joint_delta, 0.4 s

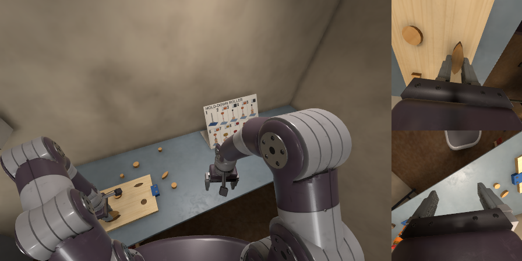R joints -15 4 22 124 0 30 15, 330 -116 248, 0 0 -100, 0 100 0, 94. L joints 40 37 30 108 6 5 65, 303 389 68, 0 -1 -100, -94 -34 0, 26. Torso joints 829. Base. Camera 25 -2 860, 72 -3 -69, -5 -100 0

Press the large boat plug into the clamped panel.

L501504504496506496493490 B500500500
